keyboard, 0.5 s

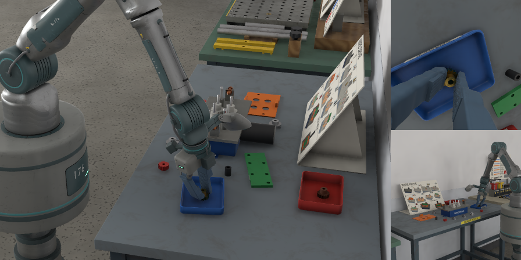R 41 915 1425, 17 97 19, 66 -26 71, 17. Base. Camera 941, 1 46 89, 100 -2 0

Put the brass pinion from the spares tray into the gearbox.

> r13 x17
